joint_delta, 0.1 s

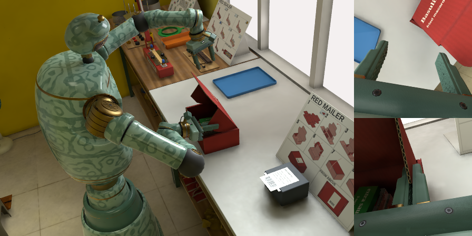R joints 64 34 -103 122 8 -116 140, 498 -115 913, 98 -2 -18, -2 -100 -1, 2. L joints 111 26 -88 84 129 -111 17, 567 119 1082, 17 -3 -99, -96 -22 -16, 70. Torso joints 301. Base. Camera 66 -1258 1845, 19 79 -58, 94 -32 -13

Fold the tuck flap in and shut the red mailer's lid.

R500501501500501503502498 L502394502378582430404500
